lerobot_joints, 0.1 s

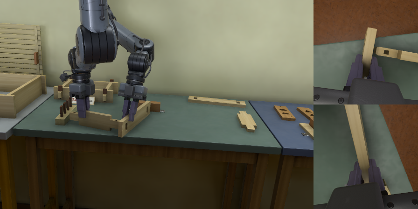R joints 6 12 -97 91 -5 -81 134, 38 52 49, 6 -4 -100, -53 -85 0, 15. L joints 10 19 -61 87 -58 -45 -6, 196 -14 53, -20 -31 -93, -85 53 0, 15. Torso joints 675. Base. Camera 29 -1131 484, 22 92 -31, 97 -22 6
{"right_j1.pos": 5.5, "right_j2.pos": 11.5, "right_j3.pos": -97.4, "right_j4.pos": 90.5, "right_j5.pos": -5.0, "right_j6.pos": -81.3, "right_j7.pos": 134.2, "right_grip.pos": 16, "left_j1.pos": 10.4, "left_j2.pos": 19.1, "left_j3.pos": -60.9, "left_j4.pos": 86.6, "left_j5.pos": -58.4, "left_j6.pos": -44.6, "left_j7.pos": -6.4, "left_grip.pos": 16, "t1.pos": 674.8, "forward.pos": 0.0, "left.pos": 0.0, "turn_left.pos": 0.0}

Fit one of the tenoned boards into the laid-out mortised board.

{"right_j1.pos": 5.5, "right_j2.pos": 11.8, "right_j3.pos": -97.0, "right_j4.pos": 90.6, "right_j5.pos": -5.2, "right_j6.pos": -81.2, "right_j7.pos": 134.0, "right_grip.pos": 0, "left_j1.pos": 10.4, "left_j2.pos": 19.1, "left_j3.pos": -60.9, "left_j4.pos": 86.6, "left_j5.pos": -58.4, "left_j6.pos": -44.6, "left_j7.pos": -6.3, "left_grip.pos": 0, "t1.pos": 674.9, "forward.pos": 0.0, "left.pos": 0.0, "turn_left.pos": 0.0}
